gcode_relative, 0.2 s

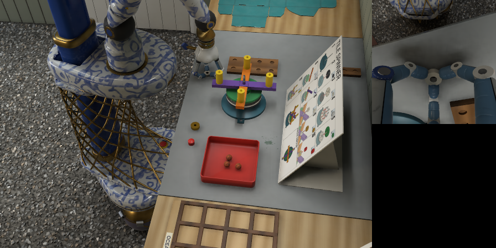R 342 118 -1, 0 -1 -100, 47 88 -1, 20, tips 0 -19 131, 16 8 131, -15 8 131. Base. Camera 983 -1106 1228, -36 58 -73, 89 46 -7

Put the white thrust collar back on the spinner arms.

G91 G1 X-0.1 Y0.2 Z8.7 A0.0 B0.0 C0.0 S5.1
M100 (thumb) 0.0 1.2 -0.2
